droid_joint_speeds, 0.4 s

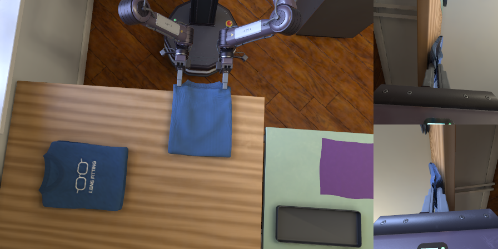R joints 90 11 -141 105 -51 -97 102, 542 -101 824, 100 0 -9, -9 0 -100, 6. L joints 91 12 -142 106 -49 -97 100, 539 108 822, 100 1 -9, 9 0 100, 6. Torso joints 650. Base. Camera 907 -52 2074, -14 0 -99, -7 100 1

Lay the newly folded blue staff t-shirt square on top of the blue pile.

[-0.12, 0.01, 0.00, -0.02, 0.04, -0.15, -0.04, 1.00, -0.16, 0.04, 0.07, -0.03, -0.11, -0.17, 0.04, 1.00, 0.001, 0.000, 0.000, 0.000]
